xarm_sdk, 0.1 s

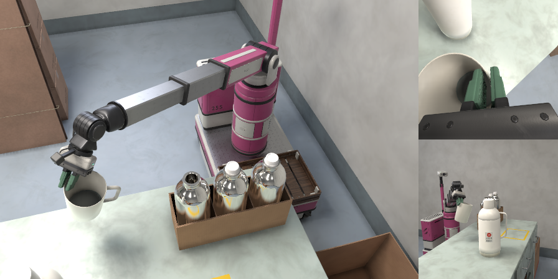R 656 -883 1121, 46 -54 -71, -51 -81 28, 11. Camera 1358 -646 1997, -65 18 -74, 26 97 0
arm.set_servo_cartesian([655.7, -882.5, 1121.4, 158.2, -40.4, -17.9])
arm.set_gripper_position(100)

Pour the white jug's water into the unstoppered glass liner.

arm.set_servo_cartesian([654.7, -834.5, 1149.3, 151.1, -37.6, -13.5])
arm.set_gripper_position(0)
